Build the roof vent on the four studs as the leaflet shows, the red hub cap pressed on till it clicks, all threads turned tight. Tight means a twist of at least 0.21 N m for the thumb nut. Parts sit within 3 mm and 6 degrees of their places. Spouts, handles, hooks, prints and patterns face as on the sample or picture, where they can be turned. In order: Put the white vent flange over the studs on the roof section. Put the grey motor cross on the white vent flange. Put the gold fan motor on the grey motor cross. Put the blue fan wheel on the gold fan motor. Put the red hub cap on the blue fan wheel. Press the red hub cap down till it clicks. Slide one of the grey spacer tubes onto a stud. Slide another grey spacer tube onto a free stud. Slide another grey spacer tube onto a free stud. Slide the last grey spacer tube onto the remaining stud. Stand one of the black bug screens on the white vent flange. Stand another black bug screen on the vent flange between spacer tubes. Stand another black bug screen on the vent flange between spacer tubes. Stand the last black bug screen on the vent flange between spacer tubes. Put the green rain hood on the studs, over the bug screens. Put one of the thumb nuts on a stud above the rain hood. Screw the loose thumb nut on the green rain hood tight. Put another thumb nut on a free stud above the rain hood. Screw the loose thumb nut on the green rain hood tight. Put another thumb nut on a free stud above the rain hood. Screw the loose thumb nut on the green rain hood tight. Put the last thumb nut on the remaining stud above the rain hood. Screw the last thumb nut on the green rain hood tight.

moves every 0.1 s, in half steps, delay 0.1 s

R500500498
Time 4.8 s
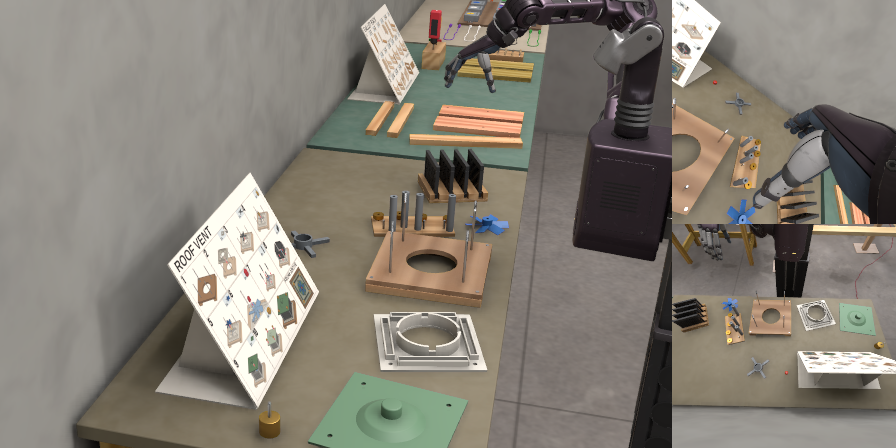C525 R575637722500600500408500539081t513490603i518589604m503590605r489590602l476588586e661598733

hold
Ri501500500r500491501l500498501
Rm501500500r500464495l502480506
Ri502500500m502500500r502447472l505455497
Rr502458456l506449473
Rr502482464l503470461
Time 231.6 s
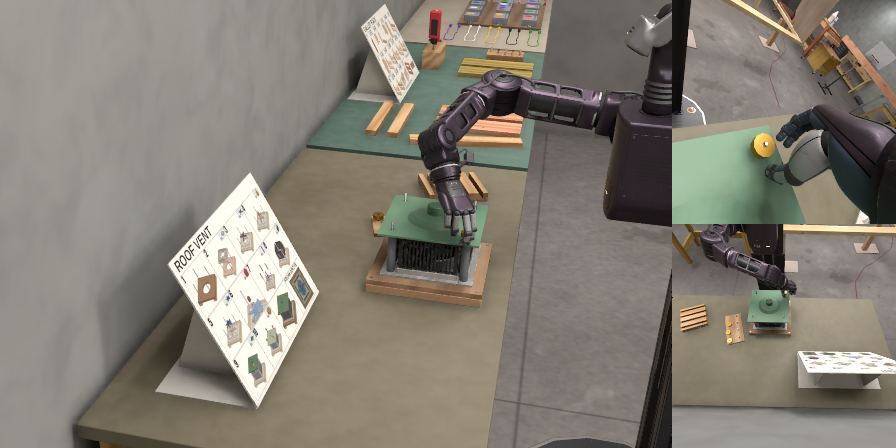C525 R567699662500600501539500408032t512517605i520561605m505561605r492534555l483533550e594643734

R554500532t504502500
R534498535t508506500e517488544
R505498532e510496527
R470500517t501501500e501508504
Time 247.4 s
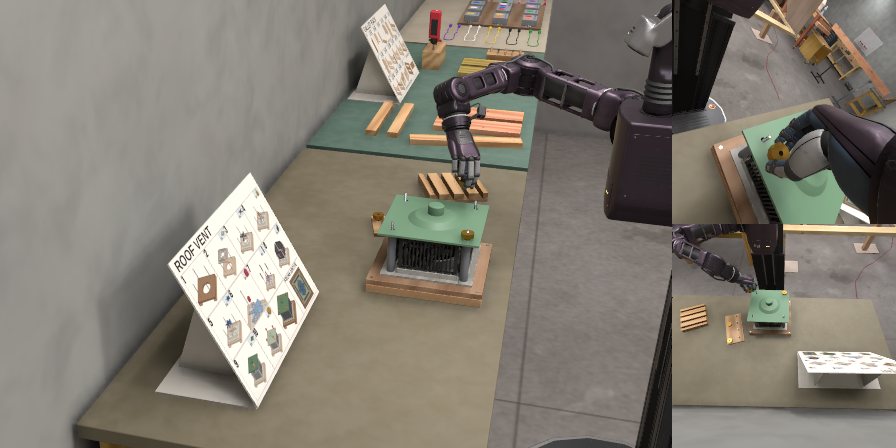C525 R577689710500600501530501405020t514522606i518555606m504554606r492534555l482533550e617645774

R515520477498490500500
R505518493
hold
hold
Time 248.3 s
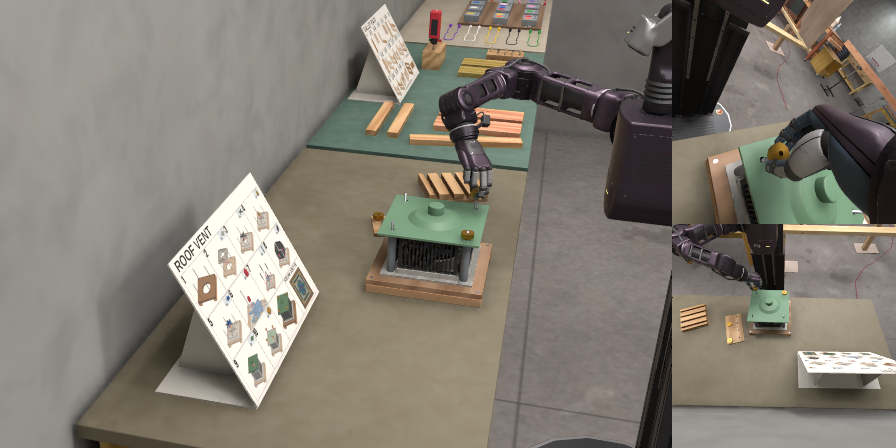C525 R581692704500600501539501408020t514522606i518555606m504554606r492534555l482533550e614646772

R502512498
R502512498
R502510498
R502512498
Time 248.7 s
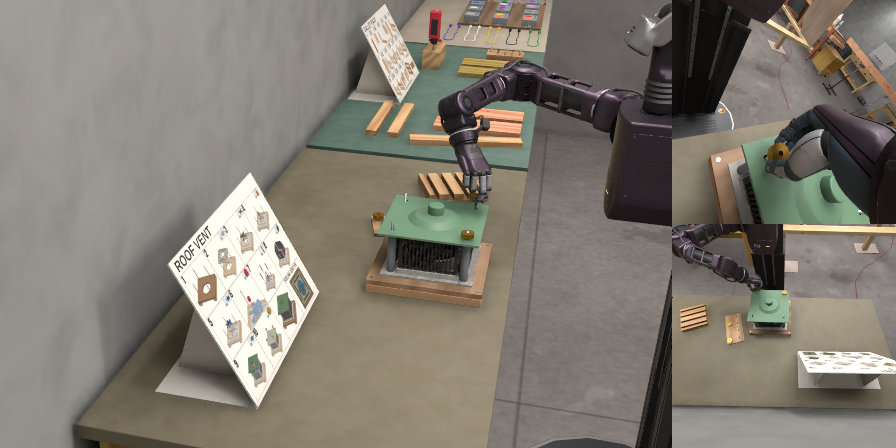C525 R581695704500600502539502408020t514522606i518555606m504554606r492534555l482533550e614647772

R502512498
R502512498
R500510498
R502512498
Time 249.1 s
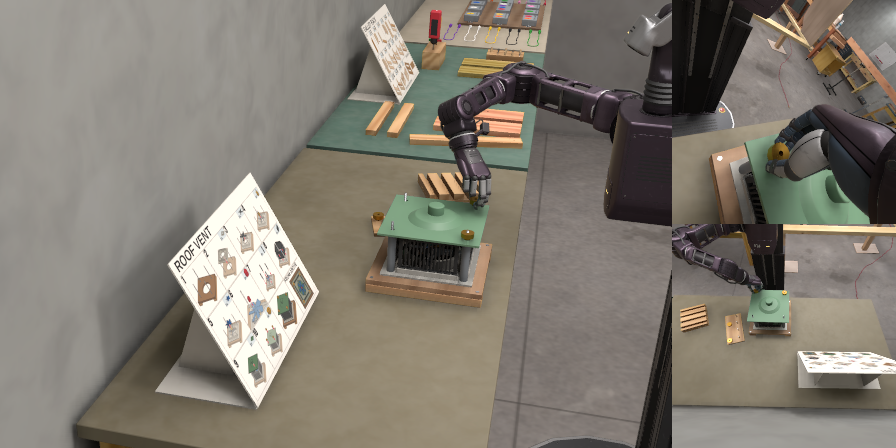C525 R581697705500600502539502408020t514522606i518555606m504554606r492534555l482533550e614649772

R501512496
R501510496
R500500498
R500498498
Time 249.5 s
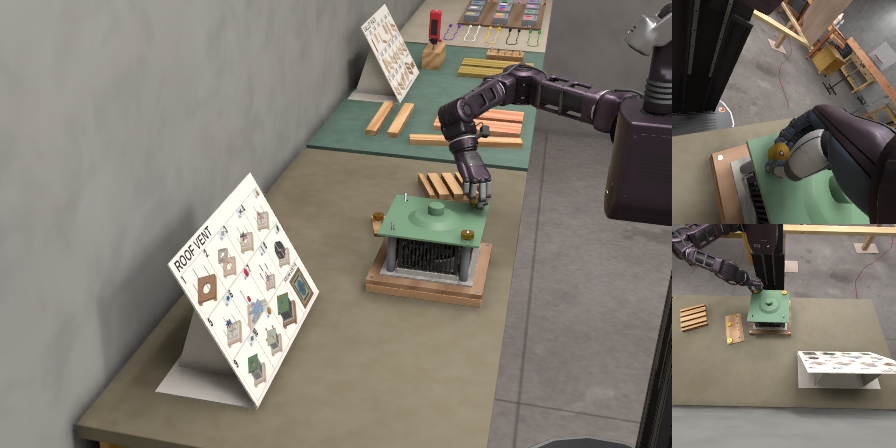C525 R581699704500600502539502408020t514521606i518554606m504553605r492534555l482533550e614650772

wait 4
Rt498504499m500500499
Rt499502500i500497500m500500499
Rt501500500i500501500m500499500
Rt500498500i500502500m500501501
Rt500497499i499504499m500504500
Rt499493499i500508499m500508499
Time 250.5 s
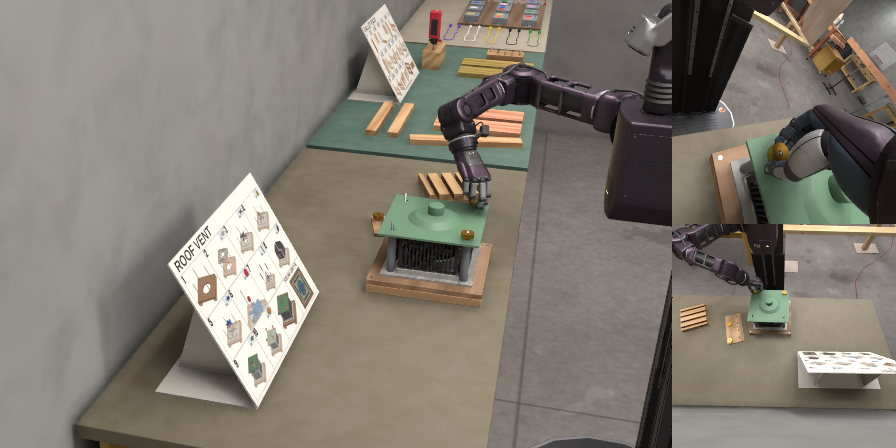C525 R581699704500600502539502408024t514519606i519556606m503555606r492534555l482533550e614650772

Rt499496499i501506499m501507499
Rt499499500i501503500m501503500
Rt499502500i501500500m501500500
R513500508
